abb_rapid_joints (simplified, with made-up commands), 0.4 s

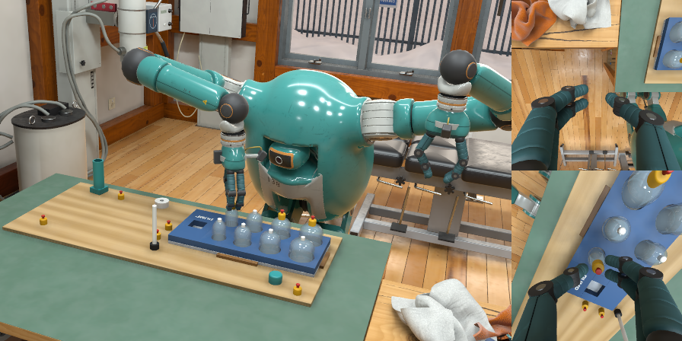R joints 137 56 -91 116 106 -75 48, 436 -46 94, 3 5 -100, 79 61 6, 23, tips 0 -21 145, 12 20 146, -12 19 146. L joints 140 115 -78 113 -65 113 -57, 372 418 243, 1 0 -100, 0 -100 0, 24, tips 0 21 146, 12 -20 147, -12 -20 147. Torso joints 338. Base. Camera 1638 483 690, -87 -34 -36, -39 92 6
T_ROB_R: MoveAbsJ [137.1,56.4,-91.2,115.6,106.3,-75.2,48.0], v10, fine, tool0;
T_ROB_R: g_MoveTo 23.2;
T_ROB_R: Set_thumb [0.0,-20.8,144.5];
T_ROB_R: Set_index [11.5,19.8,146.1];
T_ROB_R: Set_middle [-11.5,19.1,145.9];
T_ROB_L: MoveAbsJ [139.8,114.5,-78.3,112.7,-65.0,112.7,-56.9], v10, fine, tool0;
T_ROB_L: g_MoveTo 24.3;
T_ROB_L: Set_thumb [0.0,21.4,145.7];
T_ROB_L: Set_index [11.5,-20.0,146.9];
T_ROB_L: Set_middle [-11.5,-20.0,146.9];
Set_torso [337.7];
Set_base [0.0,0.0,0.0];

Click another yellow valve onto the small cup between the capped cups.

T_ROB_R: MoveAbsJ [138.1,58.3,-90.0,115.9,108.1,-77.0,46.8], v50, fine, tool0;
T_ROB_R: g_MoveTo 23.7;
T_ROB_R: Set_thumb [0.0,-21.1,145.5];
T_ROB_R: Set_index [11.5,20.3,147.1];
T_ROB_R: Set_middle [-11.5,19.7,147.0];
T_ROB_L: MoveAbsJ [139.9,114.5,-78.3,112.8,-65.0,112.7,-56.8], v10, fine, tool0;
T_ROB_L: g_MoveTo 24.9;
T_ROB_L: Set_thumb [0.0,21.3,145.8];
T_ROB_L: Set_index [11.5,-20.4,147.0];
T_ROB_L: Set_middle [-11.5,-20.4,147.0];
